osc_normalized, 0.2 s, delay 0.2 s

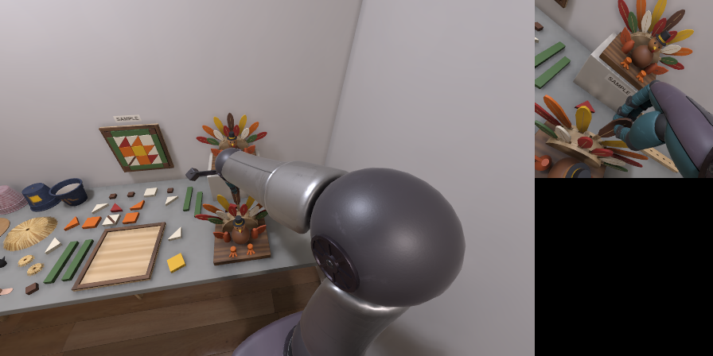R 527 64 215, 8 -5 -100, 98 -16 9, 0, tips 15 38 124, 23 53 125, 5 51 125, -10 43 56, -22 42 51. Base. Head -20 40. Camera 21 125 681, 72 -26 -64, -34 -94 0

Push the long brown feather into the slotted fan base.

[0.002, -0.004, -0.008, 0.026, -0.009, 0.052, 1.00, 0.000, 0.000, 0.000, 0.000, 0.000, 0.000, 0.001, 0.008, -0.001, 0.000, 0.000, 0.000, 0.000, 0.000, 0.000, 0.000, 0.000, 0.000, 0.000, 0.000]
